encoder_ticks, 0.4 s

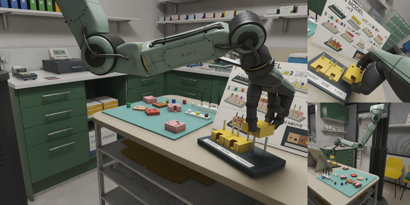R joints 66 22 84 26 -79 -45, 412 -504 127, 0 0 -100, 94 -35 0, 51, tips 19 20 148, 31 90 150, 8 89 150, -13 51 67. Torso joints 813. Base. Camera -218 -681 347, 71 65 -27, 67 -74 1
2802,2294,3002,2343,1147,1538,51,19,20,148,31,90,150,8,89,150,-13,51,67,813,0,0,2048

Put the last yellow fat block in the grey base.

2806,2292,2977,2357,1164,1515,36,20,40,145,30,79,148,7,79,147,-13,51,67,813,0,0,2048
